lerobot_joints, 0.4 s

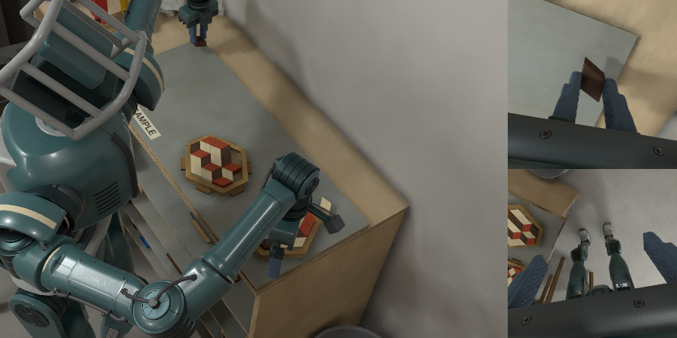R joints 104 19 -75 80 -80 111 -115, 476 -69 396, 0 0 -100, 0 -100 0, 110. L joints 36 104 -110 53 -22 50 -115, 46 780 78, 1 1 -100, 57 82 2, 26. Torso joints 504. Base. Camera 532 -825 1527, -10 63 -77, 96 26 8
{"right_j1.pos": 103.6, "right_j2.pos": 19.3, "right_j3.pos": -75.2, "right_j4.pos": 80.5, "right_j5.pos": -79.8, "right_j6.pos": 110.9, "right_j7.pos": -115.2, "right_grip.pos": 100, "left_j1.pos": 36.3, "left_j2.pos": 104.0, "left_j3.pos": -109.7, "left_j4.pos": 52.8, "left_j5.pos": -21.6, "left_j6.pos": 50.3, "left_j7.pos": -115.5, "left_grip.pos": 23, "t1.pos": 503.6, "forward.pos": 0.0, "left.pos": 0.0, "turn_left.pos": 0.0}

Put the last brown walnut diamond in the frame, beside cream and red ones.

{"right_j1.pos": 103.6, "right_j2.pos": 19.3, "right_j3.pos": -75.2, "right_j4.pos": 80.4, "right_j5.pos": -79.8, "right_j6.pos": 110.9, "right_j7.pos": -115.2, "right_grip.pos": 100, "left_j1.pos": 25.4, "left_j2.pos": 115.2, "left_j3.pos": -91.5, "left_j4.pos": 85.3, "left_j5.pos": -42.3, "left_j6.pos": 36.8, "left_j7.pos": -110.1, "left_grip.pos": 19, "t1.pos": 503.6, "forward.pos": 0.0, "left.pos": 0.1, "turn_left.pos": 0.0}
